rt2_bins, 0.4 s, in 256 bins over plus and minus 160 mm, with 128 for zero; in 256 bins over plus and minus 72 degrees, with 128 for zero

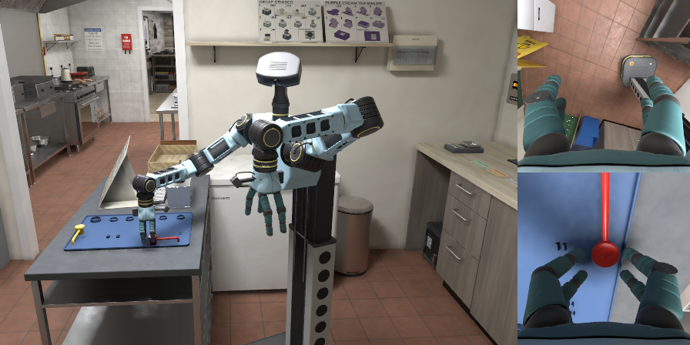R 526 -212 40, 0 0 -100, 24 97 0, 50, tips 19 -33 131, 19 33 131, -19 33 131, -19 -33 131. L 345 480 367, 0 0 -100, 0 -100 0, 112, tips 19 66 131, 19 -66 131, -19 -66 131, -19 66 131. Base. Camera 786 1381 820, -40 -86 -31, -91 42 1

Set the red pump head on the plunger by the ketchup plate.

0 128 128 127 128 128 128 173 128 138 127 128 118 128 128 119 128 128 138 128 128 128 128 128 128 128 0 128 128 128 128 128 128 128 128 128 128 128 128 128 128 128
